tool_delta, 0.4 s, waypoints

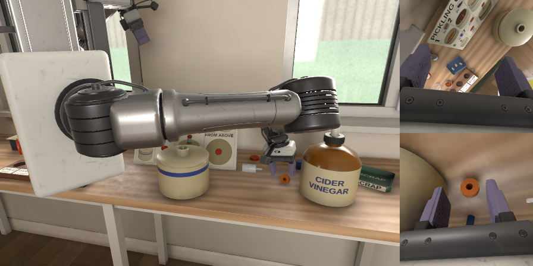R 276 407 756, 22 97 -1, -83 19 52, 53. L -219 -38 1010, 36 93 10, 26 0 -96, 94. Base. Camera 466, -1 33 95, 100 3 0

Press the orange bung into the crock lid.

R500502504500501500500 L500500500499500501500 B500500500
